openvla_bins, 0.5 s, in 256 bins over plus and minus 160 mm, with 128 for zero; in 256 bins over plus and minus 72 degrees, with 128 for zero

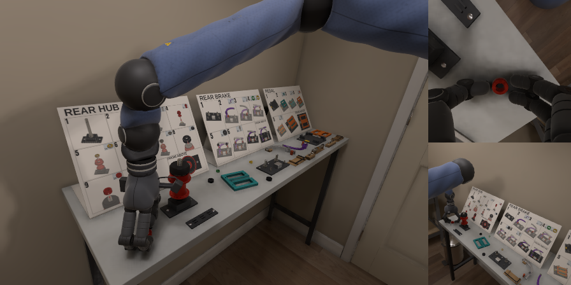R -164 222 527, -7 93 37, -4 37 -93, 31, tips 0 -27 159, 15 26 160, -15 26 160. Base. Camera 421, 7 -92 -38

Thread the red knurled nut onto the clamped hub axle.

129 129 128 128 128 128 33 128 130 127 128 123 127 128 123 128 128 128 128
